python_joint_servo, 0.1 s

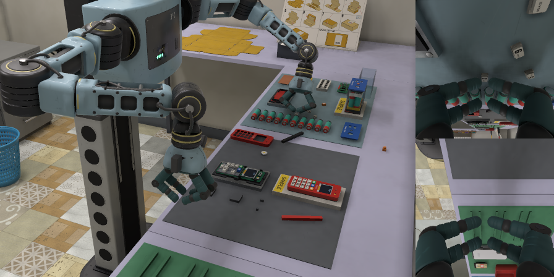R joints 78 91 -84 120 81 -88 29, 373 -417 928, 0 -12 -99, 100 0 0, 7, tips 19 -12 110, 19 12 109, -19 12 109, -19 -12 109. L joints 79 72 -107 86 -61 60 -1, 445 344 814, -1 -46 -89, 100 -3 0, 8, tips 19 12 110, 19 -12 109, -19 -12 109, -19 12 109. Torso joints 690. Base. Camera 713 -1099 1492, -34 81 -48, 92 39 0
right.servo_j([1.363, 1.594, -1.469, 2.093, 1.413, -1.539, 0.506])
right.gripper.move(0.007)
right.move_thumb(0.019, -0.012, 0.110)
right.move_index(0.019, 0.012, 0.109)
right.move_middle(-0.019, 0.012, 0.109)
right.move_ring(-0.019, -0.012, 0.109)
left.servo_j([1.384, 1.254, -1.863, 1.502, -1.061, 1.047, -0.026])
left.gripper.move(0.008)
left.move_thumb(0.019, 0.012, 0.110)
left.move_index(0.019, -0.012, 0.109)
left.move_middle(-0.019, -0.012, 0.109)
left.move_ring(-0.019, 0.012, 0.109)
torso.move(0.690)
base.move(0.000, 0.000, 0.000)

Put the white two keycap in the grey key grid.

right.gripper.move(0.008)
right.move_thumb(0.019, -0.013, 0.109)
right.move_middle(-0.019, 0.011, 0.108)
left.servo_j([1.377, 1.255, -1.865, 1.503, -1.064, 1.033, -0.030])
left.gripper.move(0.009)
left.move_index(0.019, -0.013, 0.109)
